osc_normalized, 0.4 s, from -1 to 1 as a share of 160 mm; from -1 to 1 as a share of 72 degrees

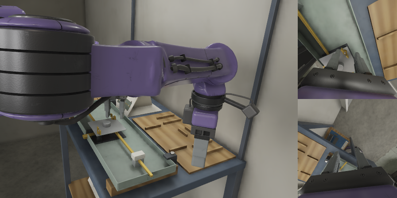R 437 -435 172, 0 0 -100, -71 -71 -1, 49. L 401 1 93, 0 0 -100, 81 -59 0, 45. Base. Camera 93 -778 483, 47 81 -36, 87 -49 5

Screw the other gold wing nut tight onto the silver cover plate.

[0.000, 0.000, 0.000, 0.000, 0.000, 0.000, -0.04, -0.013, 0.012, 0.007, 0.000, 0.000, 0.000, 0.05, -0.001, 0.000, 0.001]
